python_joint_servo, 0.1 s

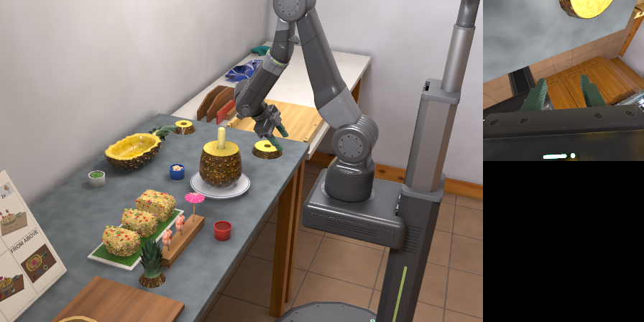R joints 3 38 113 -25 62 22, 326 -157 961, -49 -35 -80, 0 -92 40, 53. Torso joints 513. Base. Camera -130 1545 1807, 29 -83 -47, -93 -35 4
arm.servo_j([0.055, 0.655, 1.978, -0.438, 1.081, 0.376])
arm.gripper.move(0.053)
torso.move(0.513)
base.move(0.000, 0.000, 0.000)

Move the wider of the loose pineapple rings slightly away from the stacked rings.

arm.servo_j([0.172, 0.655, 1.923, -0.365, 1.028, 0.531])
